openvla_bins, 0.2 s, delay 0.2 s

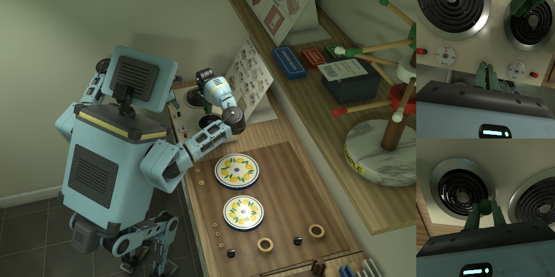R -3 -147 2012, 5 70 71, -59 -55 59, 26. L -159 -166 2009, 38 59 71, 25 67 -70, 5. Base. Camera 1420, -6 -71 -70

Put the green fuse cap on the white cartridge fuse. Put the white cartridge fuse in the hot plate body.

128 128 128 128 128 128 0 128 130 130 128 128 128 0 128 128 128
